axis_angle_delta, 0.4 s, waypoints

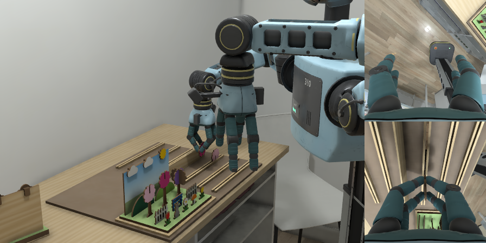R 319 -373 96, 0 0 -100, -83 56 0, 0, tips 19 -7 130, 19 6 131, -19 7 131, -19 -7 131. L 363 305 335, 0 0 -100, 0 -100 0, 112, tips 19 66 131, 19 -66 131, -19 -66 131, -19 66 131. Base. Camera 569 1188 676, -11 -95 -30, -99 12 -1

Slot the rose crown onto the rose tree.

right position: 3.8 7.0 6.0; rotation: 0.00 0.00 1.00 28.7; gripper: 0.0; thumb: 0.0 2.3 -1.5; index: 0.0 -3.7 -3.0; middle: 0.0 -3.6 -2.9; ring: 0.0 3.7 -3.0
left position: 0.1 0.0 0.0; rotation: -0.49 -0.87 -0.02 0.1
base: 0.0 0.0 0.0
